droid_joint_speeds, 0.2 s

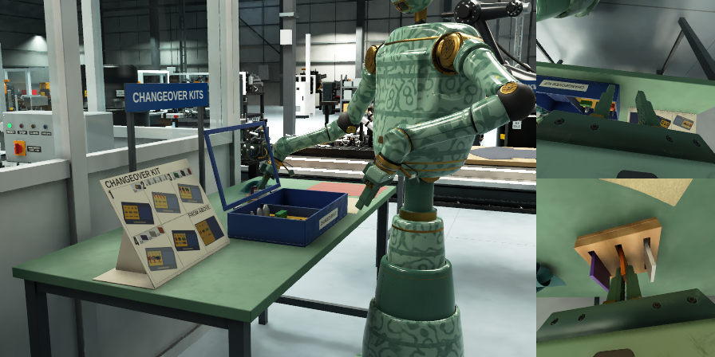R joints 4 38 4 62 61 -51 -2, 416 -561 50, 49 -8 -87, 16 99 0, 5. L joints 14 68 -51 120 67 -50 10, 339 260 165, 31 -38 -87, 77 64 0, 37. Torso joints 519. Base. Camera 1024 1632 504, -28 -94 -17, -96 28 -1

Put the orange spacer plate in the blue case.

[-0.12, 0.07, 0.06, 0.28, 0.00, -0.16, 0.22, 1.00, 0.00, 0.00, 0.00, 0.00, 0.00, 0.00, 0.00, 0.66, 0.000, 0.000, 0.000, 0.00]
